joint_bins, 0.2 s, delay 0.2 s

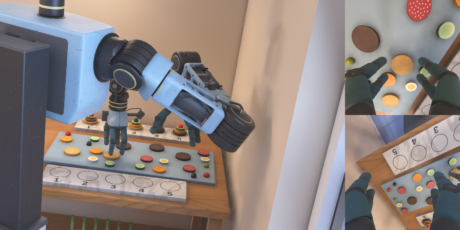R joints 30 59 -36 131 69 -106 -35, 363 -237 184, 0 0 -100, 0 100 0, 112, tips 19 -66 131, 19 66 131, -19 66 131, -19 -66 131. L joints 75 14 -105 90 -105 71 -55, 412 -1 53, 0 0 -100, -71 -70 0, 57, tips 19 37 131, 19 -37 131, -19 -37 131, -19 37 131. Torso joints 826. Base. Camera -997 -836 804, 85 39 -35, 45 -88 13

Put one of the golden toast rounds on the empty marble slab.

128 128 128 128 128 128 128 255 128 128 128 128 128 128 128 128 128 128 128 128 129 128 126 128 129 126 102 131 128 128 128 128 128 128 128 128 128 128 128 128 128 128 128 128
